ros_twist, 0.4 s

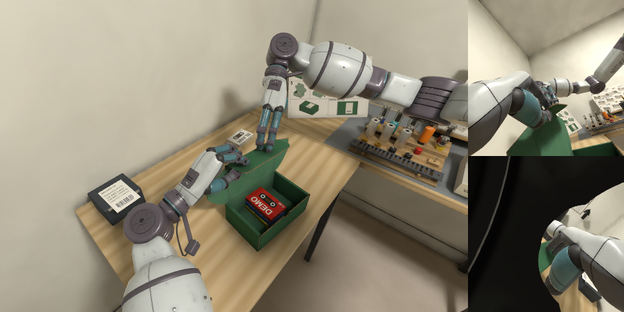R 687 -190 228, -10 21 -97, -38 90 23, 109, tips 21 -7 153, 30 122 155, 5 122 155. L 674 -40 224, -12 -92 -37, -12 38 -92, 0, tips 23 -48 152, 29 -69 155, 5 -67 154. Base. Camera 398 292 615, 51 -57 -64, -74 -67 0

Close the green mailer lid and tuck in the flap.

right_twist: {linear: {x: -0.027, y: 0.003, z: -0.006}, angular: {x: -0.01, y: -0.03, z: -0.16}}
right_gripper: {position: 0.109}
right_thumb: {thumb_x: 0.000, thumb_y: 0.000, thumb_z: 0.000}
right_index: {index_x: 0.000, index_y: 0.000, index_z: 0.000}
right_middle: {middle_x: 0.000, middle_y: 0.000, middle_z: 0.000}
left_twist: {linear: {x: 0.007, y: 0.050, z: 0.007}, angular: {x: -0.01, y: 0.01, z: 0.01}}
left_gripper: {position: 0.001}
left_thumb: {thumb_x: 0.009, thumb_y: 0.037, thumb_z: 0.013}
left_index: {index_x: 0.001, index_y: -0.042, index_z: 0.016}
left_middle: {middle_x: -0.002, middle_y: -0.020, middle_z: 0.006}
cmd_vel: {linear: {x: 0.000, y: 0.000}, angular: {z: 0.000}}
